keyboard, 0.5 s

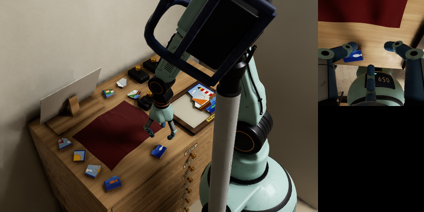R 14 971 886, 1 100 0, 94 -1 35, 60, tips 0 -38 147, 33 19 147, -33 19 147. Base. Camera 1027, 0 69 73, 100 0 0

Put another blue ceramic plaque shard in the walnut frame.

> a9 f11 s52 e14
